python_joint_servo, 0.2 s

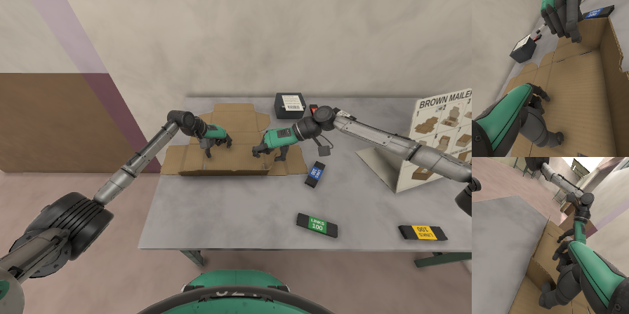R joints 65 46 -77 82 118 -54 -74, 496 -106 837, 1 21 -98, 3 98 21, 33, tips 16 14 109, 16 79 109, 6 44 74, -10 40 66, -22 39 60. L joints 43 20 -39 75 53 -62 -30, 571 66 796, 1 1 -100, -57 82 0, 48, tips 14 -4 124, 15 -90 124, 6 -44 74, -10 -40 66, -21 -39 60. Torso joints 271. Base. Head 0 46. Camera 118 -1 1319, 63 0 -78, 0 -100 0
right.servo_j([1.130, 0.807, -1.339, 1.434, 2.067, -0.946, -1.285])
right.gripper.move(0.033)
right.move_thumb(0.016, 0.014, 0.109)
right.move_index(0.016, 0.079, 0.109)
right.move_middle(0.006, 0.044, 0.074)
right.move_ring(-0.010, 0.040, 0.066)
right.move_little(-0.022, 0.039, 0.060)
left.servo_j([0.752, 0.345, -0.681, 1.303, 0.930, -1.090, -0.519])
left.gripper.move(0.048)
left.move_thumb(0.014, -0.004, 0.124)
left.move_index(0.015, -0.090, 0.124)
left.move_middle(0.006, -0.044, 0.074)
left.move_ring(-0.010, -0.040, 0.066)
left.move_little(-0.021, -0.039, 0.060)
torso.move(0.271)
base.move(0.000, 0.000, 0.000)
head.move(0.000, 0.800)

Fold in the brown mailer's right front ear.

right.servo_j([1.110, 0.764, -1.330, 1.427, 2.042, -0.829, -1.189])
right.move_thumb(0.016, 0.014, 0.108)
right.move_index(0.016, 0.079, 0.110)
right.move_middle(0.006, 0.044, 0.075)
right.move_ring(-0.010, 0.040, 0.065)
right.move_little(-0.021, 0.039, 0.060)
left.servo_j([0.738, 0.341, -0.681, 1.271, 0.943, -1.062, -0.554])
left.gripper.move(0.033)
left.move_thumb(0.013, -0.009, 0.124)
left.move_index(0.016, -0.089, 0.124)
left.move_middle(0.006, -0.043, 0.074)
